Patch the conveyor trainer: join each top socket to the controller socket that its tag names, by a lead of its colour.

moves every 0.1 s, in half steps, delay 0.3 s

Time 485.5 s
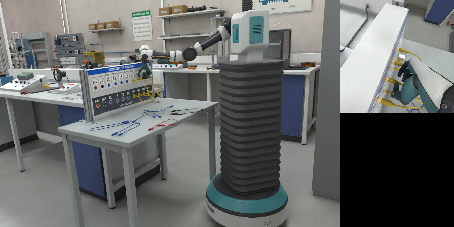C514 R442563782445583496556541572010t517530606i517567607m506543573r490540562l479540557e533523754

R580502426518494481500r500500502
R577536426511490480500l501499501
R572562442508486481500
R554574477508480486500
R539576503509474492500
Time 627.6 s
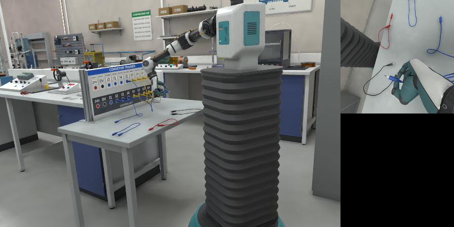C514 R488585728579561502453562437001t519535606i519557607m507545563r490543556l478542551e527500728

R482484501505544497500
R482486501505542497500
R484488497505542494500
R485490496503542493500
R488492493502544491500
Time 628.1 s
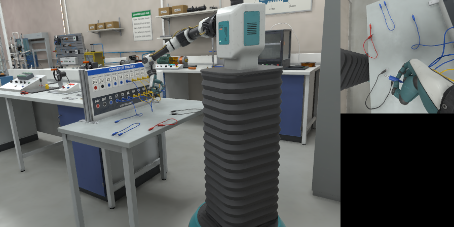C514 R482582729575561477435565460001t519535606i519557607m507545563r490543556l478542551e525494728

R489494491502542491500
R489498488503542490500
R487500487503542490500
R487504484500542490500
R485506483500542490500
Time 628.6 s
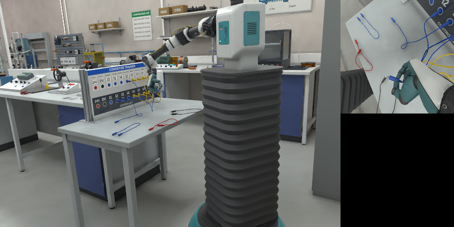C514 R477581728567558453430570486001t519535606i519557607m507545563r490543556l478542551e524492728

R482508481499542492500
R475508480502544491500
R472508480501544493500
R468508479502544494500
R465510477502542494500
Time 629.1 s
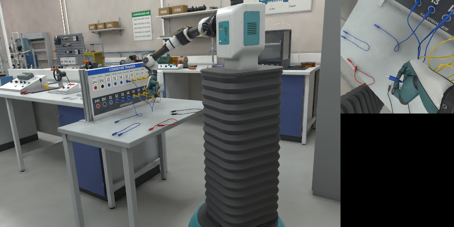C514 R472583724552553433435576510001t519535606i519557607m507545563r490543556l478542551e524492728

R462510474504542495500
R459510475503544497500
R457510473504544495500
R455510474505544497500
R452508474507544498500
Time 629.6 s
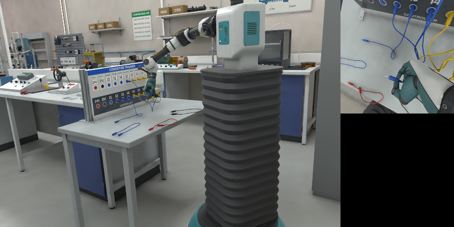C514 R463587719528552419447579532001t519535606i519557607m507545563r490543556l478542551e525494728

R449506477508544499500
R446502477512544502500
R445496479513542503500
R449490480517540504500t500505498
R454486481520538504500t500504498i501496498
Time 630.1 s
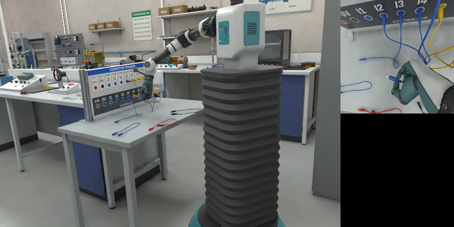C514 R450590714500555416464578551001t519535606i519557607m507545563r490543556l478542551e527498728

R463480483526536503500t500505498
R470476489527536504500t500504498
R480470499532534505500
R485468509532532505500t501505498i501495497
R492466517533530506500t501504498i501496498
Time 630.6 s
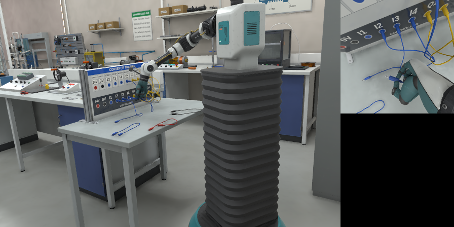C514 R437589710474566429482568571001t518535606i519557607m507545563r490543556l478542551e529504728

R498468524532530505500t501505498
R506468528532532505500t501506497i501494497
R508468532529532505500t500505498i500495497
R514468534529532505500t501506498i501494497
R517468537527534504500t501505498i501496497
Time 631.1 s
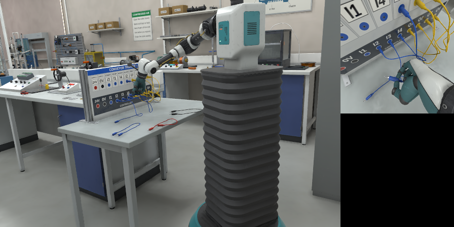C514 R433583713456579458500547588001t518535606i519557607m507545563r490543556l478542551e531508727

R521468535526536503500
R520468532524536502500t501506497i500494497
R513466526520538501500t501507496i500493496
R502466520511538499500t501508496i501492496
R476468524499534494500t502509496i502491495
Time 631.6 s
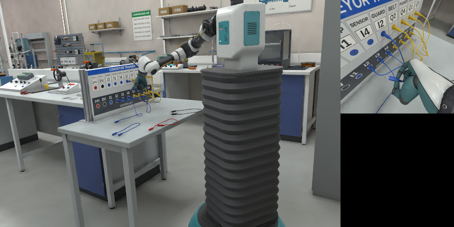C514 R436577723446584490524527593001t518535606i519557607m507545563r490543556l478542551e532515725

R452468534492528488500t502510495i502490494
R446476536484520485500t501507497i501493496
R454484535484512485500t501508497i501492496
R470490527487506487500t501509496i502491495
Rt502511495i502490494
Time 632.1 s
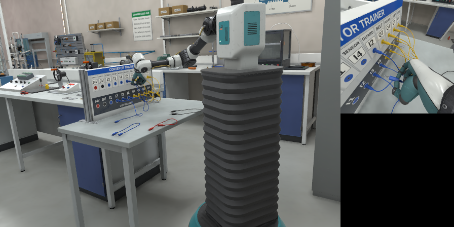C514 R433569731449586510550520584000t518536605i519556607m507545563r490543556l478542551e525529713

R500496503498500499500
Rt501506497i501493496
Rt501503499i501496498
hold
hold
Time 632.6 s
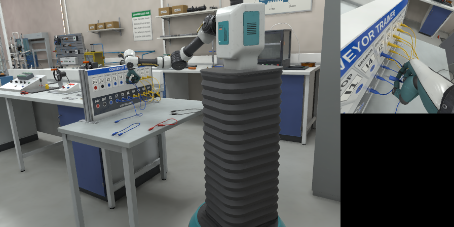C514 R426568736458591505557522579000t518536605i519557607m507545563r490543556l478542551e513529703

R494492508502502501500t501504498
R486490517502504504500
R478490524
R474494523
R475496518
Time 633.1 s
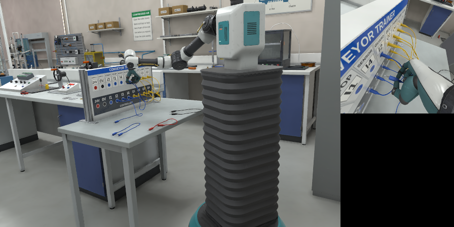C514 R426568736457590505557522579001t518535606i519557607m507545563r490543556l478542551e513529703

R480496512t501505498
Rt500504498
R499496502
hold
hold
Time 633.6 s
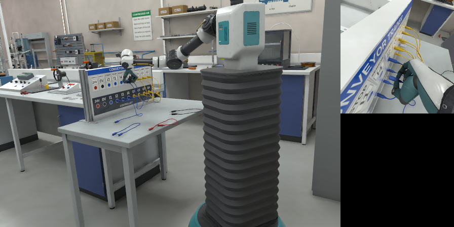C514 R420567742456590506558523579001t518535606i519557607m507545563r490543556l478542551e505527697

Rt501506498i501495498
hold
hold
R505494497
hold
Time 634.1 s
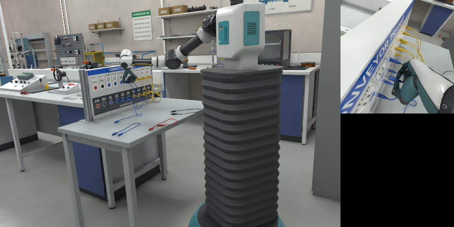C514 R420567742456590506557523579001t518535606i519557607m507545563r490543556l478542551e504527696

hold
hold
R504496498
hold
hold
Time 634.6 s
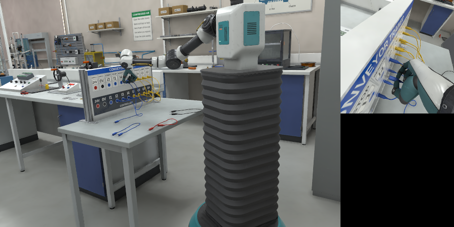C514 R420567742456590506557523579001t518536606i519557608m507545563r490543556l478542551e505527696

R503498500
R502502501
R500502503
R499498502
R497494503
R495496503
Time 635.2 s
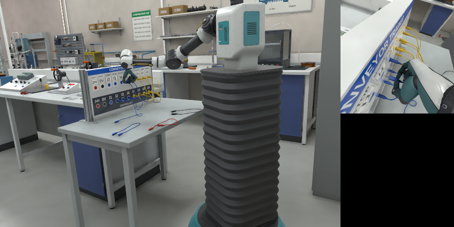C514 R420568742456590506558523579001t518536606i519557608m507545563r490543556l478542551e504527696

hold
hold
hold
R503494500
R502494501
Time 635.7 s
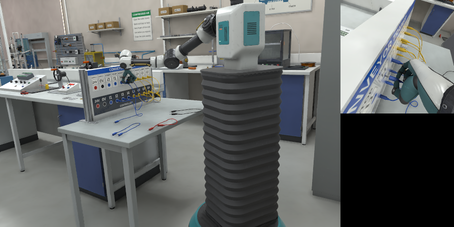C514 R418568743456590506558523579001t518536606i519557608m507545563r490543556l478542551e502526694

R500494500
R499494502
R496494502i501494496
R495494503t502507497i501492496
R493496505t502508496i501491495
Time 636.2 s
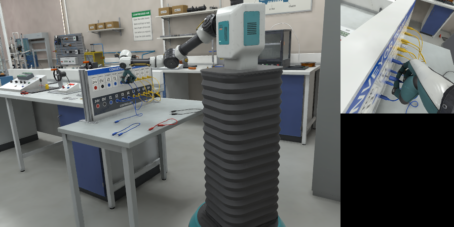C514 R418568744456590506558523579000t518536606i519557608m507545563r490543556l478542551e502525694

R493496505t503509496i501490494
Rt503510495i502489493
Rt503512494i502488492
hold
Ri501487492
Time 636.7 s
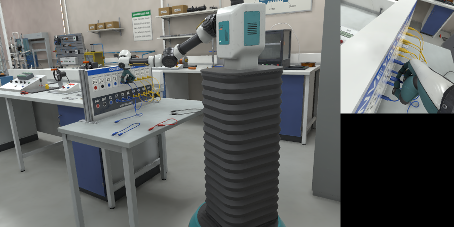C514 R416568744456590506557523579000t517536606i518557608m507545563r490543556l478542551e499523691

Ri495486490
hold
Rt505511495i501490493
Rt505512494i502489492
Rt505510495i502491494
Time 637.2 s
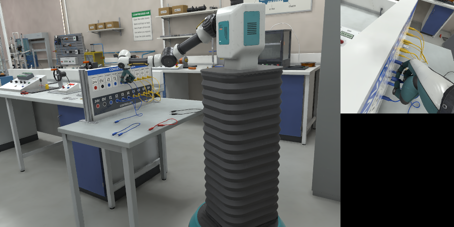C514 R416568745456590506557523579000t516536606i519556608m507545563r490543556l478542551e498523691

Rt504511494i502490493
Rt504512494i502489493
hold
hold
Rt503520488i498480483m500499501r500500501l500500501
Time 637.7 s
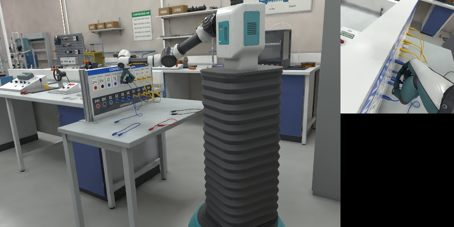C514 R416568744456590506557523579000t518535606i519556608m507545563r490543556l478542551e498523691

R500492500t505526482i498476477
R499494502t505526481i499475476
R500496503t506524485i503478482m500501499r500500499l500500499
R500496503t506523485i504479484
R501496506t506525483i505478482
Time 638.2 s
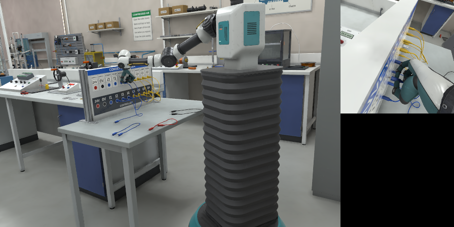C514 R416568745456590506557523579000t517536606i521556608m507545563r490543556l478542551e498523691

Rt507528480i506476480l501500500
hold
hold
hold
hold
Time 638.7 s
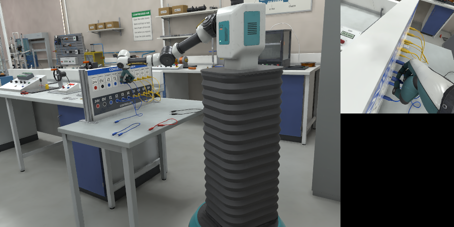C514 R415568745456590506557523579000t517536606i519556608m507546562r490543555l478542550e496521689

hold
hold
R502498504
R501498506
R497496507
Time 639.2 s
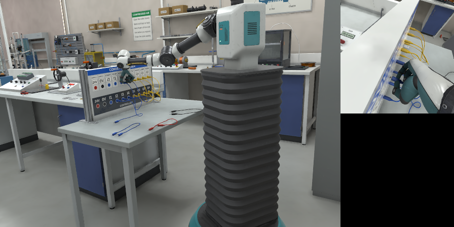C514 R415568745456590506557523579000t517536606i519556608m507546562r490543555l478542551e496521689

R494496511
R490496512
R487496513t505527480i506475479
R486494514
R486496512
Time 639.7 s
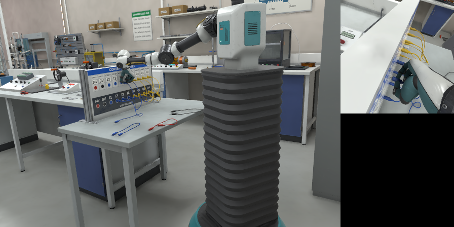C514 R414568746456590506557522579000t516536606i519556608m507546562r490543555l478542551e494519688

hold
R491496505
hold
hold
hold
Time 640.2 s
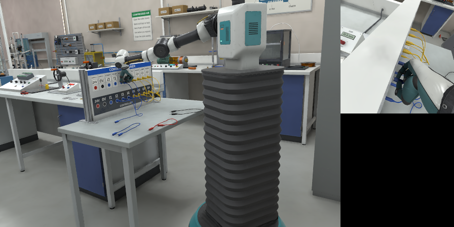C514 R413568747457590507558522578000t511537605i519557608m507546562r490543555l478542551e488509683

R496496505t506514493i503485491
R500496503t500499500i500499500
R506498499t500498500i500502500
R511498493t500496501i500504500
R518500487t501496500i500504500
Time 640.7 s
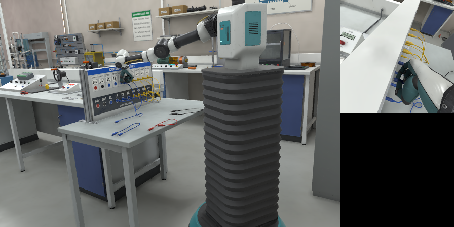C514 R413567747456590507558522578000t511537605i518557609m507546562r490543555l478542551e488510683

R522500482
R522496482500498500500
R521496481t500501500i499501500
R518496484t502501501i499501500m500499504r500498504l500498503
R518498484500498500500t504500501m500499506r500499503
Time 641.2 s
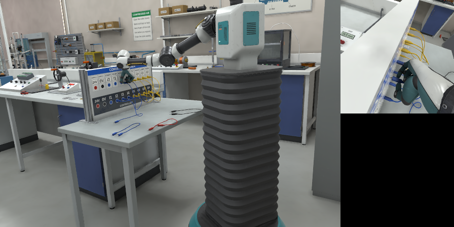C514 R415568745456590507558522579006t511532605i518561609m507546562r490543555l478542551e496521690

R513498490t504500501i500500499r500497504
Rt504499501m500500506r500499505l501499505
Rm499499505
Rt502500500m499499505r500500503
Rr500500502l500500502
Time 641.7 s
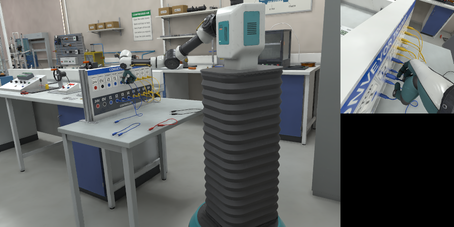C514 R418568742456589506556522579005t515533606i518562608m507544568r490541559l478540554e503526694

Rt501505500i501495500m500500502r500500503l500500502
R504496501
Ri501495500
Ri500495500
Ri500495500
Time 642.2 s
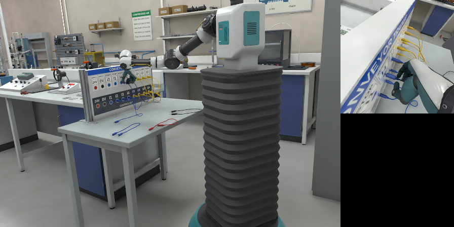C514 R418568742456590506557522579002t517534606i518560608m506543574r490540565l479539559e503526694

Rt500496500i500499500
R501494498t501503497i501495496m500500499r500500499l500500499
R498494499t502512493i503487492m500500497r500500497l500500497
R494494501t502517490i503484489l501500497
R492492501t502516491m500500497r500500497
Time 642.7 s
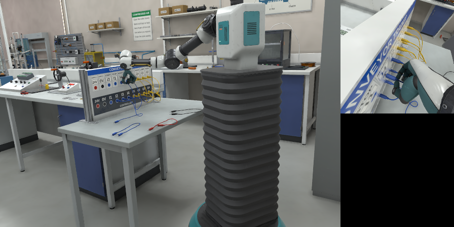C514 R418568743456590506557522579000t517535606i519555609m506543574r490540566l479539559e503526694

R489492504m500500497r500500497l501501498
R485490506i503485490m500500497l501500498
R482490509m500500497r500500497l500500498
R481490511m500500497r500500497l500500498
R482492509
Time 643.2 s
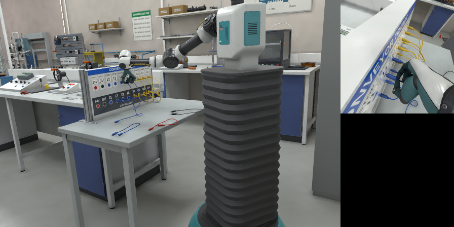C514 R417568742457590506557522579000t517538605i519554607m506543569r490540562l479540556e501525692

Ri503484490m500500497r500501497l500501498
R486490502
hold
Rm500501498r499501499l500501499
hold
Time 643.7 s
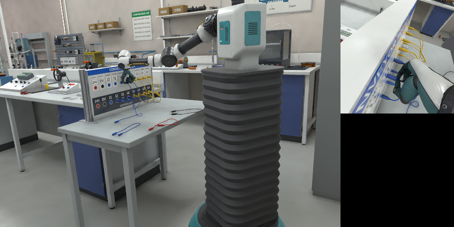C514 R417568744457590506557522579000t516538605i519554607m506543565r490541558l479540553e498523690

hold
Rr500502499
hold
hold
R491490498
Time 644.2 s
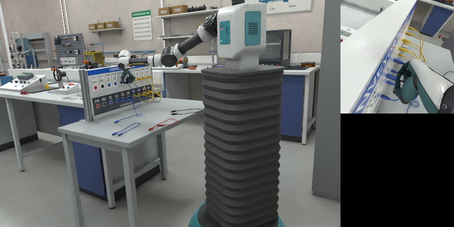C514 R417568744457590506557522579000t516538605i519554607m506544563r490542556l478542551e497523690

R497492495
R502492494
R506494489
R506494489
hold
hold
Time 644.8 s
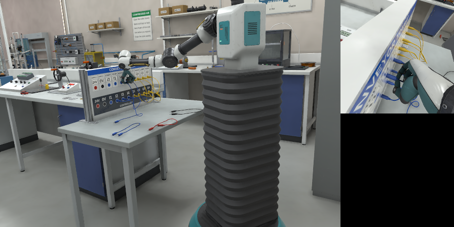C514 R417568743456590507557522579000t517538605i519554607m506544563r490543556l478542551e500525692

hold
R502492494t501513492i502486491m500500501r500499501
Rt501505497i501496496m500499505r500499502l500500502
Rt500496500i499506500m500500506r500499505l501497505
Rt500492502i498510500m500498508r500498506l500498504
R507490495t499491502i498509500m500500507r500499504l500499503
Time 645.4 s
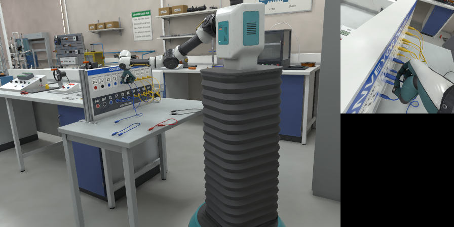C514 R417569743456590506557522579000t518538606i520553607m506544563r490543556l478542551e501526693

R510486498t499494501l500500502
R513478500t500498500r500500502
R514472498i500499500l501500502
R520470488508496496500i500499500r500500502
R524472473518494491500r500500502l500500502
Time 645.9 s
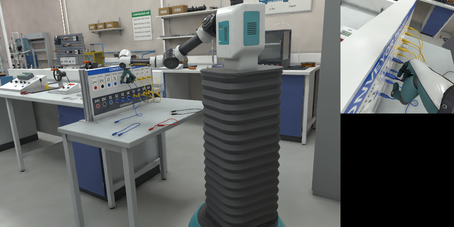C514 R417567742456590506556522579009t517530607i518564607m506543573r490541562l478540556e502526694

R534472455527490489500
R542472441531486487500l500500501
R556482430534482484500r500499501
R566498425532480482500
R566518427528476484500
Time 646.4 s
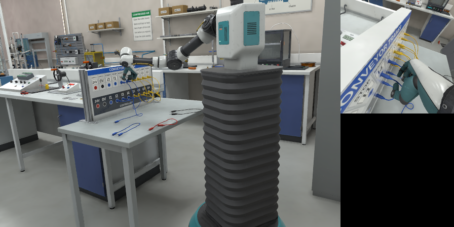C514 R422562739459590513554512583009t518530607i518564607m506544574r490541565l478539559e507529697

R555530439523470488500
R532528454519464489500
R516522464515462491500
R507518462511460493500
R510524452506458492500
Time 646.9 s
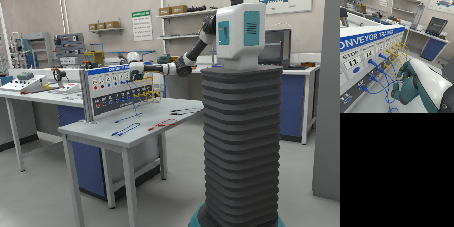C514 R436562723466589529538485591009t518530607i518564607m506544574r490540566l478539559e520541697

R512526443503458493500
R515526440503458493500
R516526436501458493500
R516528436499458492500
R516528436499458492500
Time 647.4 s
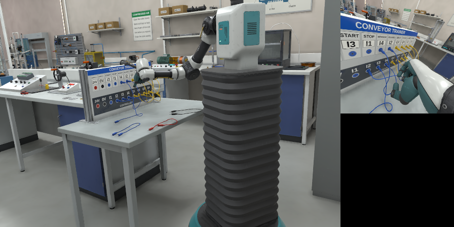C514 R439569713463589525505475597009t518530607i518564607m506544574r490540566l478539559e532546699

R515530437498458493500
R513530436498458493500
R509532435497458495500
R507534434495456496500
R507536434495456496500
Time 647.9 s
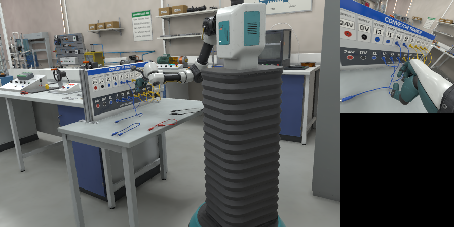C514 R442576698462592512471476592009t518530607i518564607m506544574r490540566l478539559e542551698

R507536434494458498500
R504538434493458499500
R503540433493458499500
R500540436493460502500
R501534444493468502500
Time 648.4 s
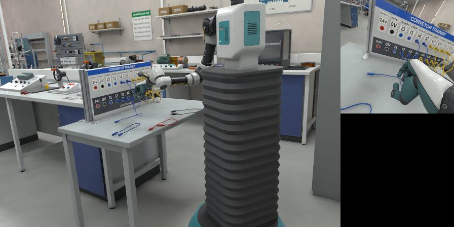C514 R444585682464593497440480577009t518530607i518564607m506544574r490540566l478539559e551554695

R501526457493476502500
R500514474496486502500
hold
hold
hold
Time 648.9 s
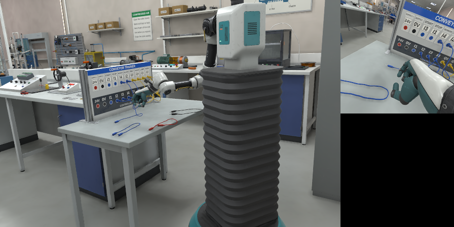C514 R445593669467593483421483559009t518530607i518564607m506544574r490540566l478539559e556557691

hold
hold
R498498499
R497498497
hold
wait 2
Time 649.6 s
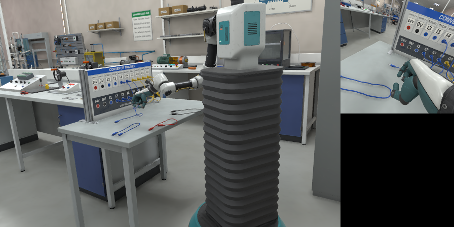C514 R444595667467592480419483556009t518530607i518564607m506544574r490540566l478539559e557557691

B501500501
B507497511
B519493527
B530489543
B536487550
B534487548
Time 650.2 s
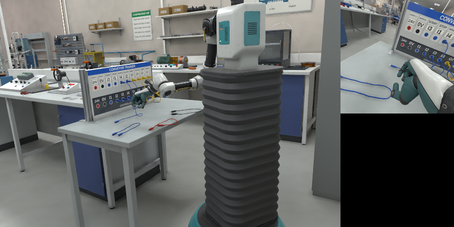C514 R443594665467592479418483555009t518530607i518564607m506544574r490540566l478539559e555557690

B526490537
B513495518
hold
hold
hold
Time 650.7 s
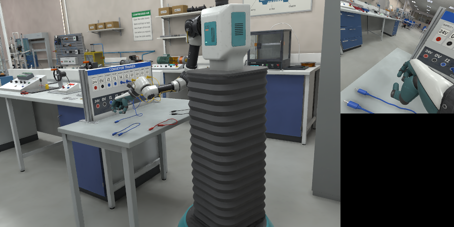C514 R418596641471592475411484542009t518530607i518564607m506544574r490540566l478539559e526558683

hold
hold
hold
hold
hold
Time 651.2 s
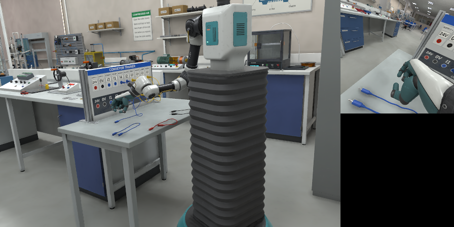C514 R420594640470592474411483541009t518530607i518564607m506544574r490540566l478539559e526557683

hold
hold
hold
R504504488496500499500
R509510476490500497500
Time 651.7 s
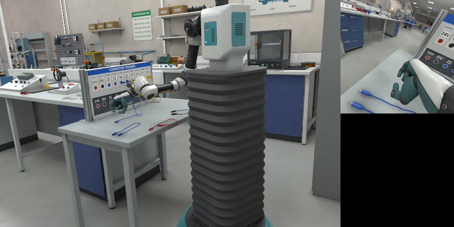C514 R419595640471592474410483541009t518530607i518564607m506544574r490540566l478539559e525557682

R513522459479500494500
R512530450476498491500
R508538442476498491500
R501540444482498493500
R498544458488498493500
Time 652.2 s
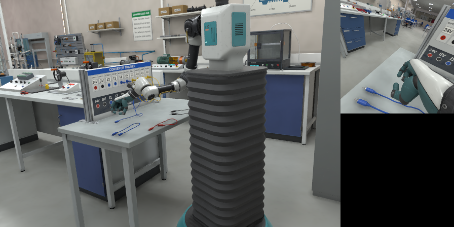C514 R420597636472591469410487542009t518530607i518564607m506544574r490540566l478539559e527559680

R497540475493498492500
R499528489
hold
hold
hold
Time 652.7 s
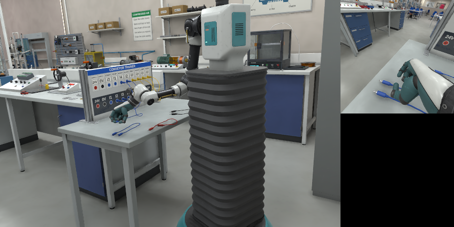C514 R421607625479587456409499542009t518530607i518564607m506544574r490540566l478539559e527562670

R496508492
R488520486
R484532479
R484538479
R488538480
